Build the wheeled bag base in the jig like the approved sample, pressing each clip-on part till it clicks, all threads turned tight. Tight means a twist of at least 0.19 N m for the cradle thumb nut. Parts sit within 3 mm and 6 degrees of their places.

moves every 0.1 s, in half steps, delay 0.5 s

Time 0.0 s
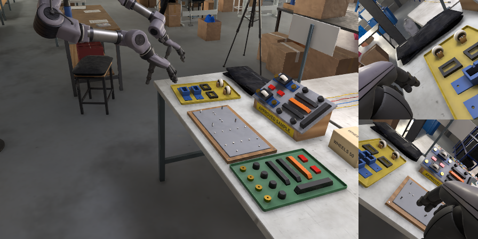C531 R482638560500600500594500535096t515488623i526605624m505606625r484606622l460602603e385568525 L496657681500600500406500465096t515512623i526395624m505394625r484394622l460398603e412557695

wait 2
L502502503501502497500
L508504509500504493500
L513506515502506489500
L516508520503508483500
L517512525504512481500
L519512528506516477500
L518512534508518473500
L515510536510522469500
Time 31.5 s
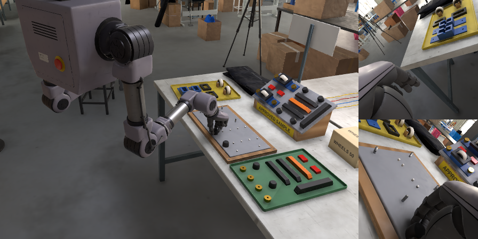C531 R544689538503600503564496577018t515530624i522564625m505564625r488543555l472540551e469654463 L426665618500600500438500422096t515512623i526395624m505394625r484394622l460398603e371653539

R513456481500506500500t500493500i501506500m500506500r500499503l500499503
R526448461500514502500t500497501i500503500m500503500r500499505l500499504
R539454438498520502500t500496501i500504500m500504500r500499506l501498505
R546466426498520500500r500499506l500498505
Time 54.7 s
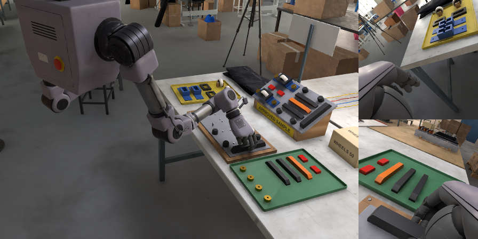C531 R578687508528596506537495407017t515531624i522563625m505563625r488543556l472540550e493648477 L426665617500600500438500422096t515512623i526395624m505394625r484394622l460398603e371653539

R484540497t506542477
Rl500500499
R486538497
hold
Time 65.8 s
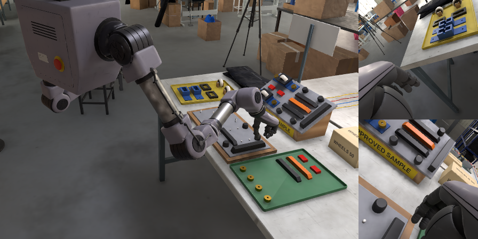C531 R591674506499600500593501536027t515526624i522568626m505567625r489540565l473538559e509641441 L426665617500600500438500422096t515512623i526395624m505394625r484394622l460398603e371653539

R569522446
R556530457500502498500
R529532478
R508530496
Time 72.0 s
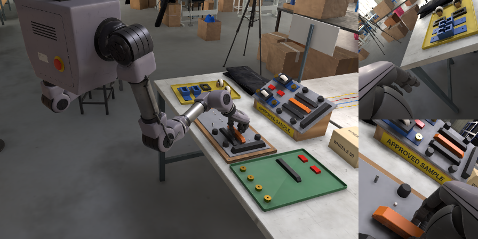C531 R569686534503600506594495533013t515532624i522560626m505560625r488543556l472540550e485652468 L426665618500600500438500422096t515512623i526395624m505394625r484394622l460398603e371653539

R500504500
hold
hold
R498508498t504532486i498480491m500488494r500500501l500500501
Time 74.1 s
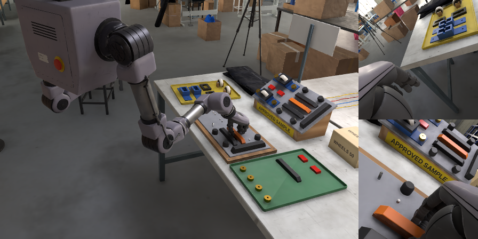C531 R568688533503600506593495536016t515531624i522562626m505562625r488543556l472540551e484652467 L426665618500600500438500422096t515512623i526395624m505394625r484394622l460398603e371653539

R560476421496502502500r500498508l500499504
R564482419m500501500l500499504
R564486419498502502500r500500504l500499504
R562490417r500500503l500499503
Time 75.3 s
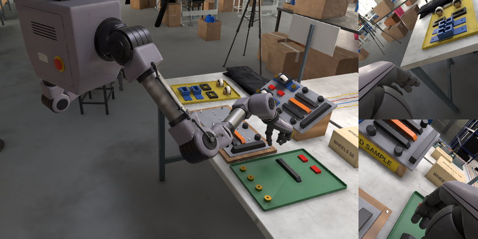C531 R600673492501600501594499534028t515525624i522568626m505568625r489540566l473538559e516631427 L426665617500600500438500422096t515512623i526395624m505394625r484394622l460398603e371653539

R498516500
hold
R500500502498500500500
hold
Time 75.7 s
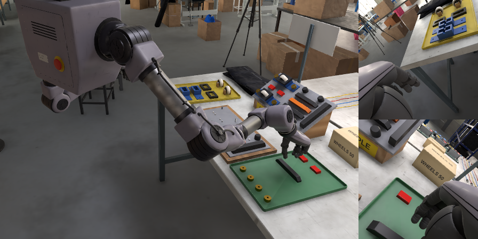C531 R611678478500600500594500533028t515525624i522568626m505568625r489540566l473538559e522623421 L426665617500600500438500422096t515512623i526395624m505394625r484394622l460398603e371653539

hold
R500520500
R500540500
R498546500
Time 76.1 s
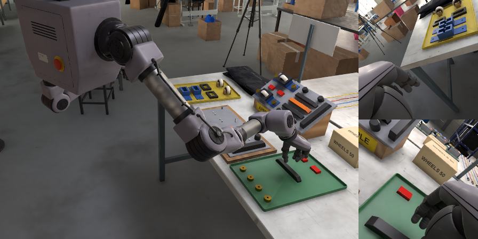C531 R611681478500600500594500533028t515525624i522568626m505568625r489540566l473538559e521625422 L426665617500600500438500422096t515512623i526395624m505394625r484394622l460398603e371653539

R498540500t500501500i500496499m500499500
R500532500t500505500i499493499m500496500
R500520500
R500508502i500495500m500496500
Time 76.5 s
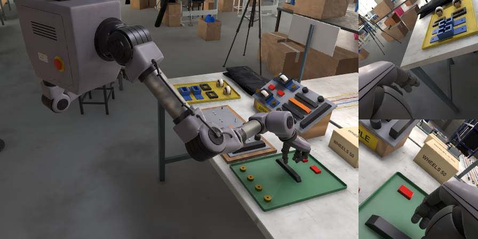C531 R611684478500600500594500533028t515525624i522568626m505568625r489540566l473538559e520626424 L426665617500600500438500422096t515512623i526395624m505394625r484394622l460398603e371653539

Rt500504500i500496500m500496500
Ri500496500m500496500
Rt500499500i500501500m500496500
Rm500496500
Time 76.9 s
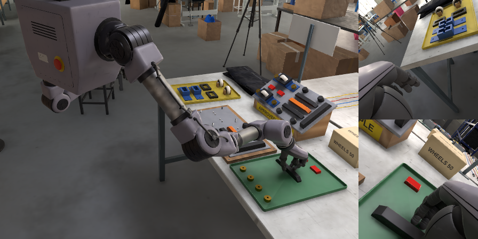C531 R611692478500600500594500533022t515528624i522564625m505566625r489540566l473538559e518631429 L426665617500600500438500422096t515512623i526395624m505394625r484394622l460398603e371653539

R500502498t501505499i500497499m500499500
R500500498t501514496i499493498m500497498r500500498l500500499
R500488500t502521494i499489497m500494497r500500497l500500497
R498472504t502521493m500492496
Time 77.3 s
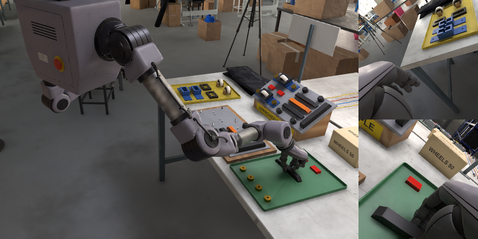C531 R611692478500600500594500533016t515530625i522560626m505562625r489540566l473538559e518631429 L426665617500600500438500422096t515512623i526395624m505394625r484394622l460398603e371653539

R489454521i499489496r500500497
R476444541m500491496r500500497l500500498
R465450564l500500498
R458462578r500500497l500500498
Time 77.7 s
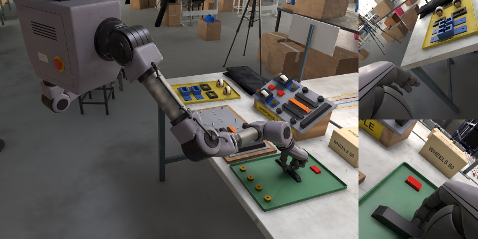C531 R611692478500600500594500533014t515531624i522560625m505561625r489540565l473538559e518631429 L426665618500600500438500422096t515512623i526395624m505394625r484394622l460398603e371653539

R452472585l500501498
R450478587
R452484587500498500500r500501497l500501498
R452488589
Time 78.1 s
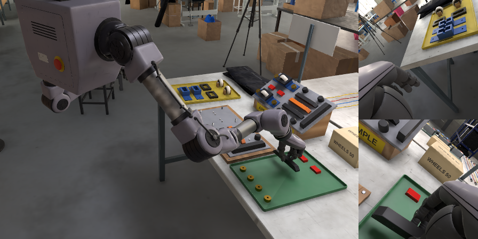C531 R607682484500600500594500533013t514532624i522560625m505560625r489540561l473538556e519629427 L426665617500600500438500422096t515512623i526395624m505394625r484394622l460398603e371653539

R451492591
R451498589500498502500r500501499l500501499
R449504591
R452510589
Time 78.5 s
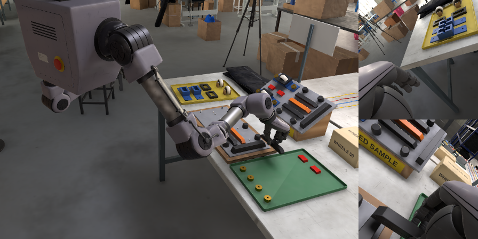C531 R597676502500600500594500533013t514532624i522560625m505560625r489540559l473538553e514637438 L426665617500600500438500422096t515512623i526395624m505394625r484394622l460398603e371653539

R458524574
R467534558
R483534529
R496528508
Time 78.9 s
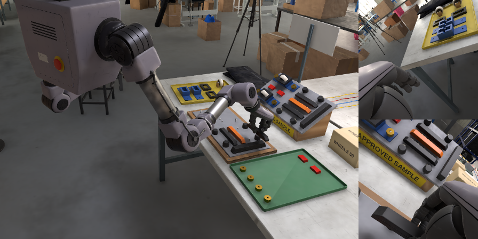C531 R586675521500600500594500534013t514532624i522560625m505560625r488542556l472539552e506645457 L426665617500600500438500422096t515512623i526395624m505394625r484394622l460398603e371653539

R500518500
hold
R500500500
hold
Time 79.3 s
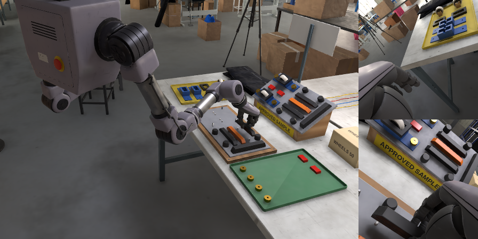C531 R578680536500600500594501535013t514532624i522560625m505560625r488542556l472540552e496648474 L426665618500600500438500422096t515512623i526395624m505394625r484394622l460398603e371653539

hold
hold
R500508500504502494500
R500516500507504490500
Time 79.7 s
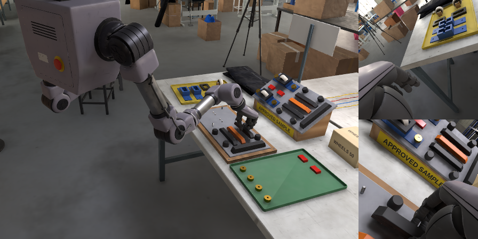C531 R577683537500600500594500535013t514532624i522560625m505560625r488542556l472540552e495648475 L426665618500600500438500422096t515512623i526395624m505394625r484394622l460398603e371653539

R498522498506502492500
R498520500
R500510502
hold
hold
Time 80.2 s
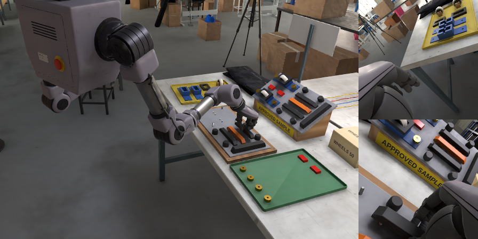C531 R578684537503600502594497534013t514532624i522560625m505560625r488542556l472540552e494648474 L426665618500600500438500422096t515512623i526395624m505394625r484394622l460398603e371653539

R498508498t503524491i499487495m500490495r500501500
R496520496t505537482i498479491m500483491
R490530493t507543476i498475488m500479488
R483542489
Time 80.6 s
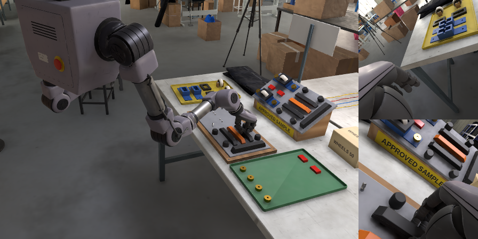C531 R578688537505600503594494533013t514532624i522560625m505560625r488542556l472540552e492649473 L426665618500600500438500422096t515512623i526395624m505394625r484394622l460398603e371653539

R483542489t507543475i498476489l500501499
Rm500479489
hold
hold
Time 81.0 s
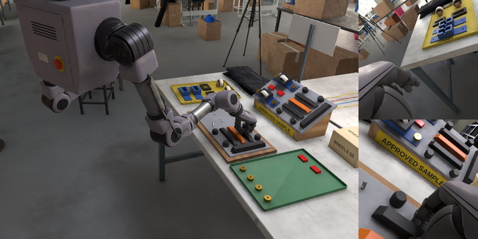C531 R578689537506600504594493533012t514533624i522559625m505560624r488543556l472540552e491649473 L426665618500600500438500422096t515512623i526395624m505394625r484394622l460398603e371653539

R494522494t505533484i498481492m500483492
R500504498t501512496i499493498m500494498
R500502500t500500499i500501500m500500501
R500500500t500500499m500501500
R500490498t500500499i500501500
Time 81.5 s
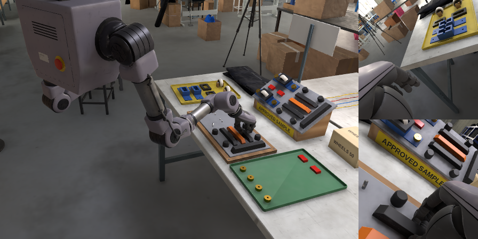C531 R577689537507600505594492533011t514535623i522560625m505561624r488543556l472541551e490650472 L426665618500600500438500422096t515512623i526395624m505394625r484394622l460398603e371653539

R502474494i500501500m500501499
R515456477500502500500t500499500i500501500m500501499
R528448455498504502500t500498500i500503499m500503499
R541456432498504502500t500493501i501506499m500507500r500498504l500498504
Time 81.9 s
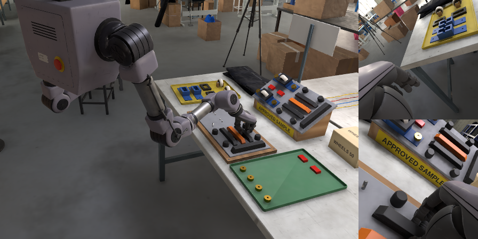C531 R577689537505600504594494533014t514532623i522561625m505562625r488543556l472541551e491650473 L426665617500600500438500422096t515512623i526395624m505394625r484394622l460398603e371653539

R548468417498504502500t501493502i501507500m500506501r500499505l501497505
R551480411500504502500t501494501r500499505l501498506
R553484409500504500500t501497501r500499505l500499505
R553488409498504500500r500499505l500500504
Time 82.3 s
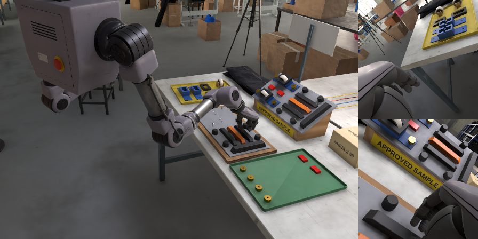C531 R579682533505600503595494532016t514532623i522563626m505563624r488543556l472541551e493649471 L426665618500600500438500422096t515512623i526395624m505394625r484394622l460398603e371653539

R552492413498504502500r500499504
R551492411500506502500
R553492409
R553494407498504500500
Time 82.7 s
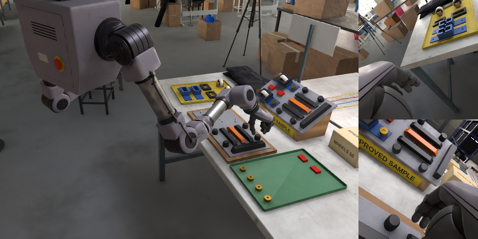C531 R590676516504600503595496529030t515525624i523570625m505570625r488542561l473538556e504646456 L426665618500600500438500422096t515512623i526395624m505394625r484394622l460398603e371653539

R553496411498504502500
R553498411500506502500
R553498409500506500500
R553500407500504500500
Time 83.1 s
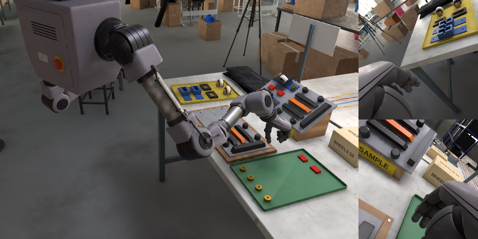C531 R601673497503600502596497526031t515524624i523570625m505570625r489540566l473538559e514637437 L426665618500600500438500422096t515512623i526395624m505394625r484394622l460398603e371653539

R553502409500504500500
R552502411498504500500
R552502411498504502500
R552502411498506502500
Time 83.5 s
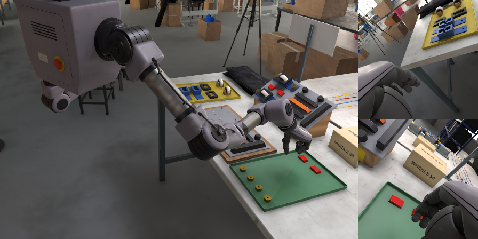C531 R613673477502600501597498523031t515524624i523570625m505570625r489540566l473538559e522623422 L426665618500600500438500422096t515512623i526395624m505394625r484394622l460398603e371653539

R552504415
R542504430500504500500
R533504444
R517502471
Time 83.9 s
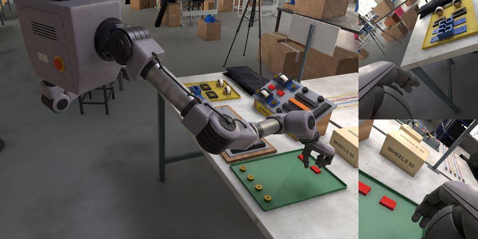C531 R625673458501600501598499520031t515524624i523570625m505570625r489540566l473538559e527613415 L426665617500600500438500422096t515512623i526395624m505394625r484394622l460398603e371653539

R505502490
hold
hold
B500500501
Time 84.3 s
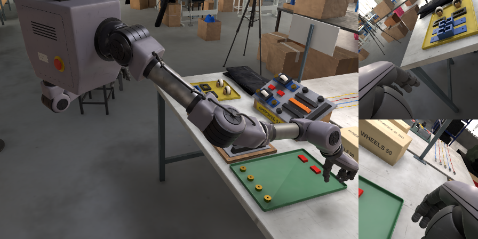C531 R635674441500600501599500517031t515524624i523570625m505570625r489540566l473538559e531610419 L426665617500600500438500422096t515512623i526395624m505394625r484394622l460398603e371653539

B499501511
B499503529
B498504546
B497504553
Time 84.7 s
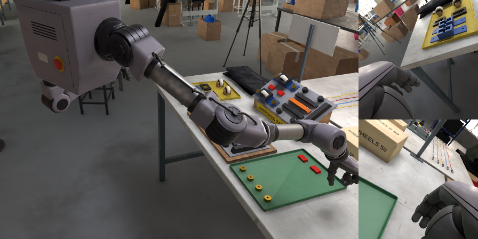C531 R636674438500600501599500517031t515524624i523570625m505570625r489540566l473538559e533610421 L426665617500600500438500422096t515512623i526395624m505394625r484394622l460398603e371653539

B497504550
B498503537
B499501519
hold
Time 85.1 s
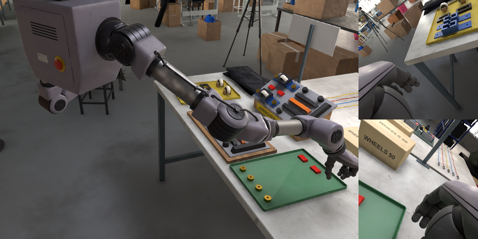C531 R638674450500600500597500522031t515524624i523570625m505570625r489540566l473538559e534610426 L418665618500600500442500418096t515512623i526395624m505394625r484394622l460398603e368653537

hold
hold
hold
hold
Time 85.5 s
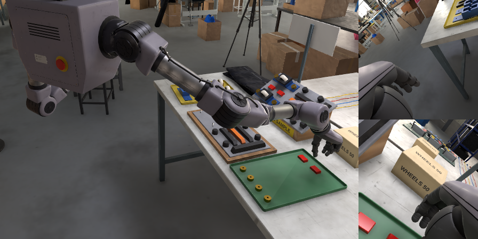C531 R638674480500600500594500535031t515524624i523570625m505570625r489540566l473538559e540610444 L398665617500600500454500411096t515512623i526395624m505394625r484394622l460398603e359653530

hold
R500518498
R501536496
R500538498
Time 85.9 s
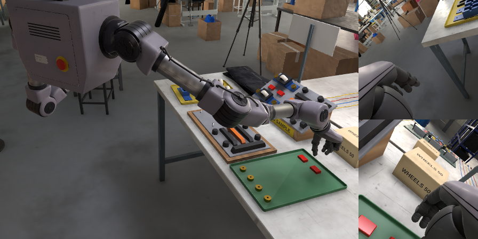C531 R638674480500600500594500535031t515524624i523570625m505570625r489540566l473538559e540610444 L398665617500600500454500411096t515512623i526395624m505394625r484394622l460398603e359653529

R500528498
R500514500
R500506500
hold
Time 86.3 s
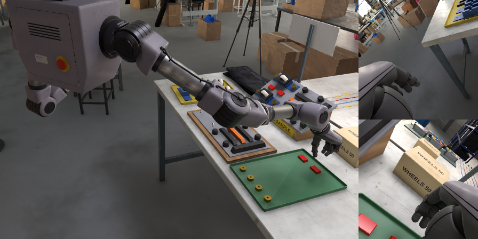C531 R639676480500600500594500535031t515524624i523570625m505570625r489540566l473538559e540611445 L398665617500600500454500411096t515512623i526395624m505394625r484394622l460398603e359653529

hold
R501518496500502500500
R501538494
R500546498500502500500
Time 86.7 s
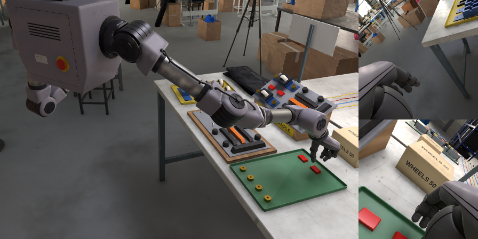C531 R639681480500600500594500535031t515524624i523570625m505570625r489540566l473538559e539614450 L398665617500600500454500411096t515512623i526395624m505394625r484394622l460398603e359653529

R502540502t500502500i500498500m500498500
R502530500t500505500i500495500m500495500
R500518500t500505500
R500510500t500505500i500495500m500495500
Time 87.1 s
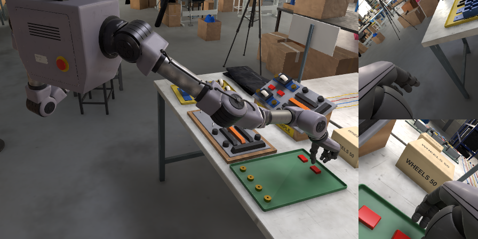C531 R639684479500600500594500534031t515524624i523570625m505570625r489540566l473538559e539614452 L398665617500600500454500411096t515512623i526395624m505394625r484394622l460398603e359653529

Rt500504500i500495500m500495500
Rt500504500i500495500m500495500
Rt500501500i500499500m500499500
Rt501509497i500497498m500497498r500500499l500500499
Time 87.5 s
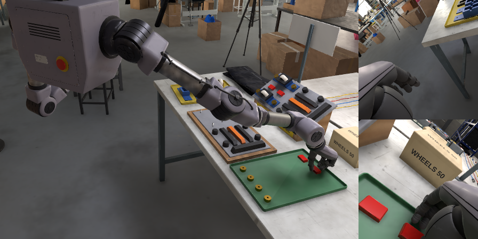C531 R639692479500600501594500534026t515527624i522567625m505567625r489540566l473538559e540615463 L398665617500600500454500411096t515512623i526395624m505394625r484394622l460398603e359653529

Rt501516495i500493498m500494497r500500497l500500497
Rt502521493i499490497m500491496
Rt502519494r500500497
R500492500t502519494i499489497m500490496r500500497l500500498
R500480498l500500498
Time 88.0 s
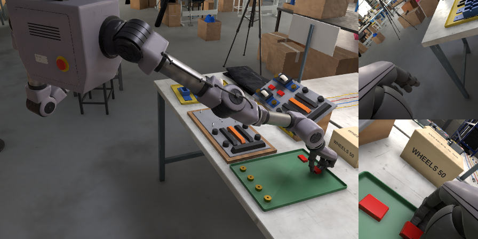C531 R639693479500600500594500534019t515529625i522563626m505563626r489540566l473538559e541615465 L398665617500600500454500411096t515512623i526395624m505394625r484394622l460398603e359653529

R491468507r500500497l500500498
R474460529r500501497l500501498
R455460548
R439466564r500501497l500501498
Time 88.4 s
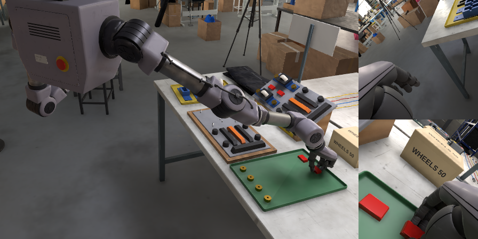C531 R639693479500600500594500534017t515531624i522563625m505563625r489541563l473538556e541615465 L398665617500600500454500411096t515512623i526395624m505394625r484394622l460398603e359653529

R431474573
R429480577
R428484579r500501499l500501498
R428486579
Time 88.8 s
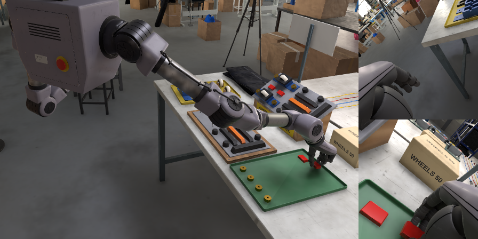C531 R637686481500600500594500534017t515531624i522563626m505562625r488541559l473538554e538617452 L398665617500600500454500411096t515512623i526395624m505394625r484394622l460398603e359653529

R426488581
R426488581500498502500
R426490581
R428490581
